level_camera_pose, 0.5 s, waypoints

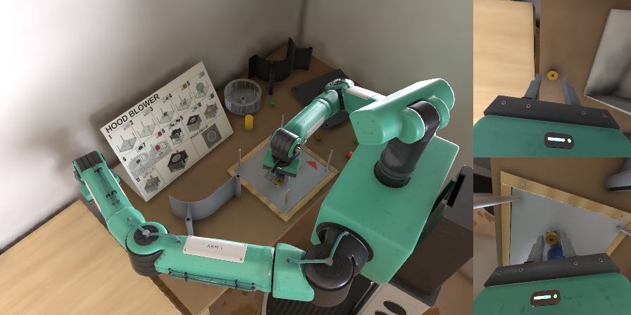R 144 1238 788, 0 100 0, -94 0 34, 34. L -417 1227 697, 0 100 0, 78 0 63, 44. Base. Camera 1277, 0 81 58, 100 0 0
R536810447500600500406500534034 L396807424500600500578500563044 B500500500

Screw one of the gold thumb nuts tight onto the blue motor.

R536810447499600500401499484034
